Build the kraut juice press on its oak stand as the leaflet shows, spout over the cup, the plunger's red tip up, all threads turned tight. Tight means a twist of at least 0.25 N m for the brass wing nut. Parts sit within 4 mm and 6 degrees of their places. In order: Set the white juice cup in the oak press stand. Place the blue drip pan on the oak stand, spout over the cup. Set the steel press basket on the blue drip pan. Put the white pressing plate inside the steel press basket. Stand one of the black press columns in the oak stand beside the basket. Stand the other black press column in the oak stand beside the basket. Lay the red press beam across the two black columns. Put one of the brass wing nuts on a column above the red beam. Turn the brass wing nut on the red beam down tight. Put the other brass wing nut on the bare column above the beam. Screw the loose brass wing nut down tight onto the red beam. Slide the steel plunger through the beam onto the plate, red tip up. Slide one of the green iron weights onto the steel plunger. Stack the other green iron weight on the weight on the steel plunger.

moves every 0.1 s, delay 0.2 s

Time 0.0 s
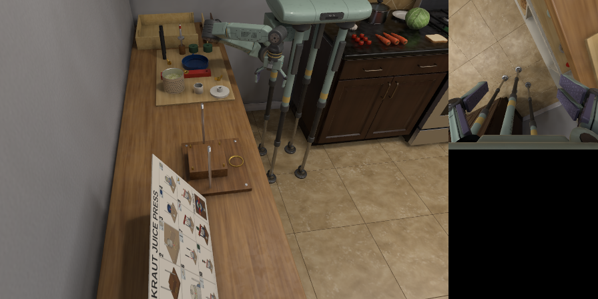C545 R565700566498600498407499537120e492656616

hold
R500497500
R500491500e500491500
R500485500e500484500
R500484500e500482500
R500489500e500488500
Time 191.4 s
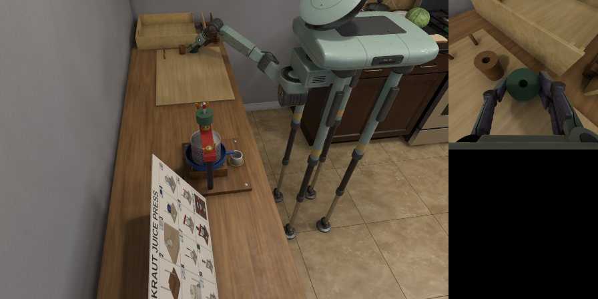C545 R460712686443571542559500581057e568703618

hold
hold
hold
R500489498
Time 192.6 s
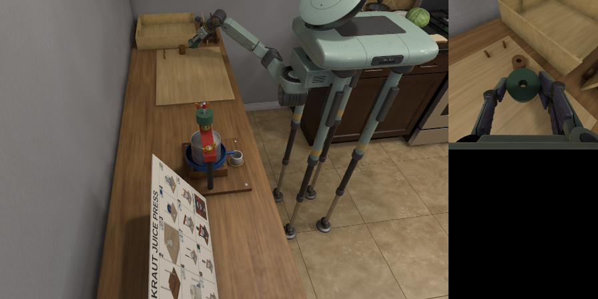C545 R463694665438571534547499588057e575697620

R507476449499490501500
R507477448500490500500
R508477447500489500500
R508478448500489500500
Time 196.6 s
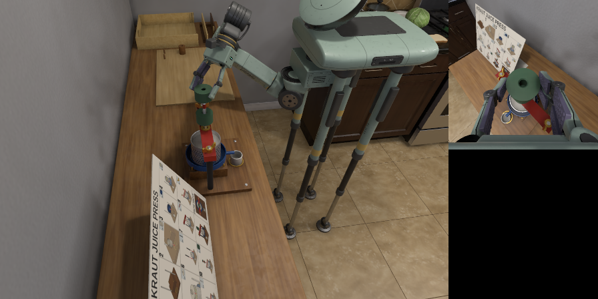C545 R491631447458571443419500559057e508647549

hold
hold
hold
hold
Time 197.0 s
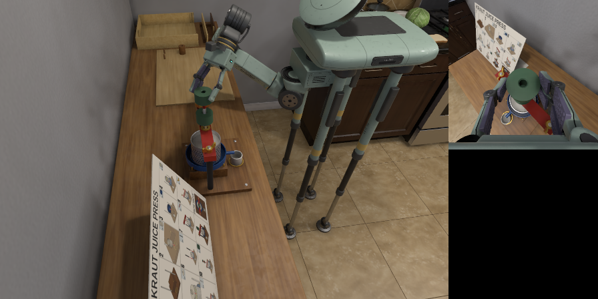C545 R491632447458571443419500559057e507647550

hold
R501499500499499501500
R502501500
R501503501
R501505501
R501508501
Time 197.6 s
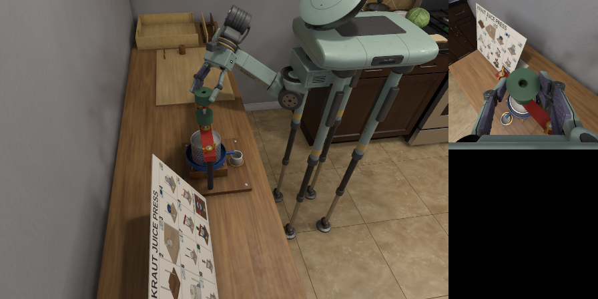C545 R491633447458570442419500559057e507648550

R501512500
R500517500
R500519500
R500516500
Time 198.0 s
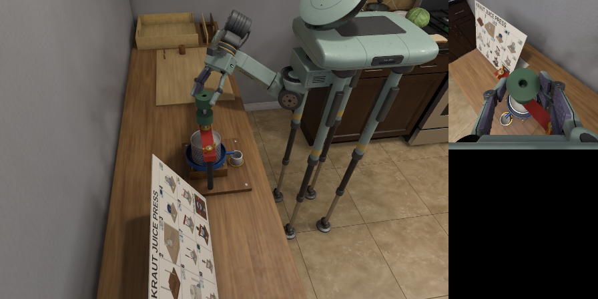C545 R491638447458570442419500559057e506652552

R501509500
R501503501
R501500501
hold
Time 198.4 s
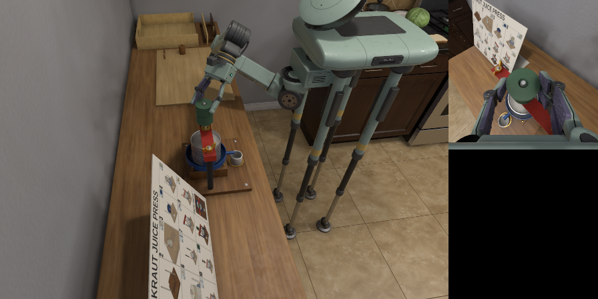C545 R491644446458570442419500559057e505655554

hold
R500500500501500500521
hold
hold
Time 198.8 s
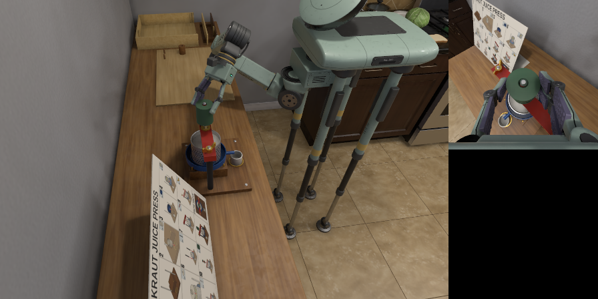C545 R491644446458570442419500559057e505655554

hold
hold
hold
hold
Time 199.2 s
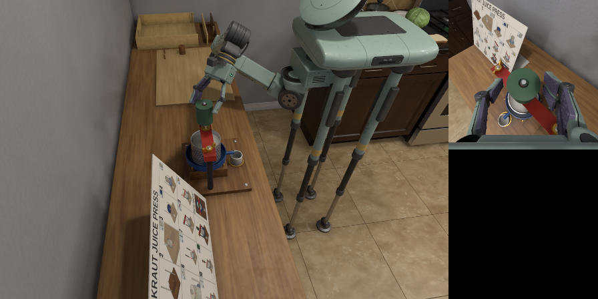C545 R491644446458571443419499559078e505654554

hold
R505491508
R511481516500500500540e504494505
R513476520500500500540
R513478519500500500540
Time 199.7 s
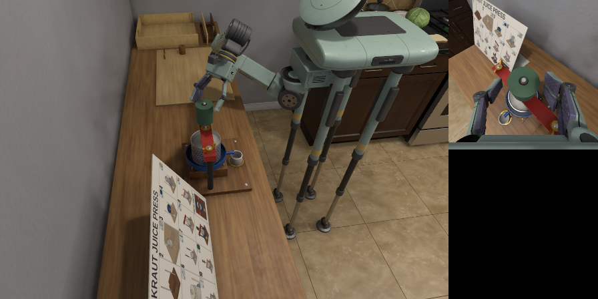C545 R493640450458571443419499559078e506653555

R512484516500500500539
R511489515
R512490518
R514489520
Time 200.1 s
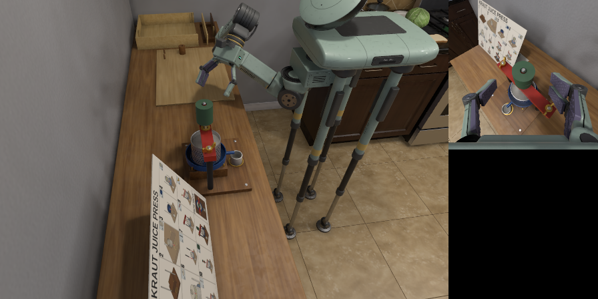C545 R499633457458570443419500559105e509650558

R512491517
R508494511
R505497506
R503499504
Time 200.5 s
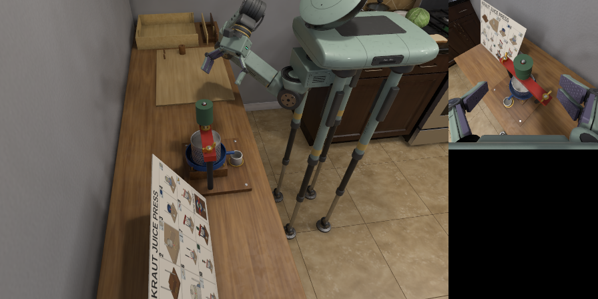C545 R504629465458570442419500558120e511649562

R501499502
hold
hold
hold
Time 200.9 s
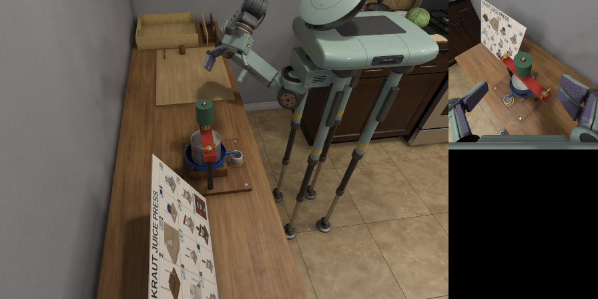C545 R505628466458570443419500558120e511648563

hold
hold
hold
hold
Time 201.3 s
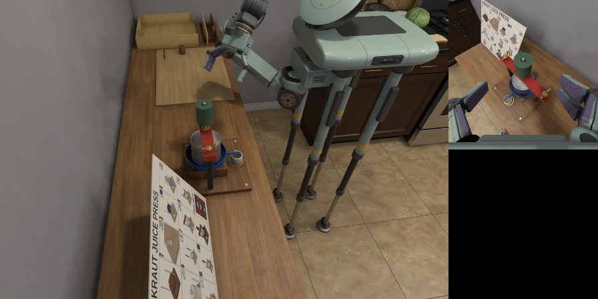C545 R505628466458571443419500558120e511648563

hold
hold
hold
hold
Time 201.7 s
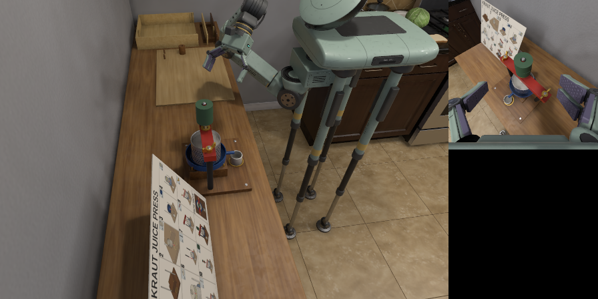C545 R505628466458571443419500558120e511648563

done
